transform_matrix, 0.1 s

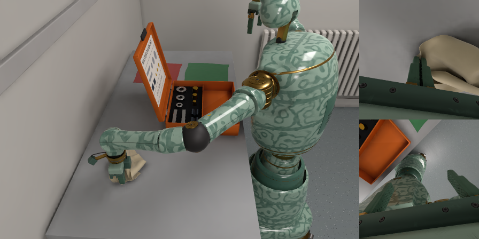R 293 -188 367, 0 0 -100, 0 -100 0, 110. L 438 640 13, -1 0 -100, 57 -82 0, 2. Base. Camera -151 1086 861, 45 -64 -62, -83 -56 -2
right matrix: 1.000 0.000 -0.001 0.293 0.000 -1.000 0.001 -0.188 -0.001 -0.001 -1.000 0.367; gripper: 0.110
left matrix: 0.821 0.570 -0.007 0.438 0.570 -0.821 0.000 0.640 -0.005 -0.004 -1.000 0.013; gripper: 0.002
base: 0.000 0.000 0.000

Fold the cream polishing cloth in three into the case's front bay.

right matrix: 1.000 0.000 -0.001 0.294 0.000 -1.000 0.001 -0.187 -0.001 -0.001 -1.000 0.367
left matrix: 0.822 0.570 -0.009 0.437 0.570 -0.822 0.001 0.640 -0.007 -0.006 -1.000 0.015; gripper: 0.000
